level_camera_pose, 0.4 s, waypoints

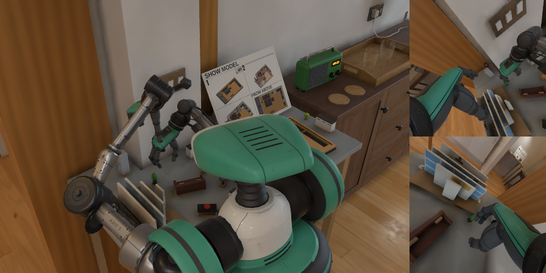R -153 982 1180, 1 100 1, -87 1 -50, 44, tips 15 17 124, 24 76 125, 6 76 126, -10 40 66, -22 40 59. L -180 746 1045, 0 100 -1, 63 0 -77, 96, tips 15 12 123, 24 -105 124, 6 -106 125, -10 -40 66, -21 -39 60. Base. Camera 1070, -1 59 80, 100 1 0
R462745545501600501413501450044t500500500i500500500m500500500r500500500l500500500 L455686511500600499563500423096t500500500i500500500m500500500r500500500l500500500 B500500500

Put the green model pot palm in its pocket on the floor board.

R451745539500600501428500431044r500500499l500500499 L455687511500600500564500423096
